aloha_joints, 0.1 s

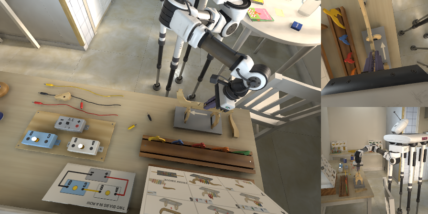R joints 87 109 -87 115 97 -102 -34, 587 -272 895, -18 -30 -94, -87 50 0, 5. Torso joints 529. Base. Camera 774 -615 1432, -41 25 -88, 38 92 8
[1.525, 1.902, -1.524, 2.005, 1.696, -1.775, -0.586, 0.05, 0.529, 0.000, 0.000, 0.000]

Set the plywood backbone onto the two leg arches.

[1.525, 1.881, -1.547, 2.023, 1.669, -1.760, -0.570, 0.00, 0.529, 0.000, 0.000, 0.000]
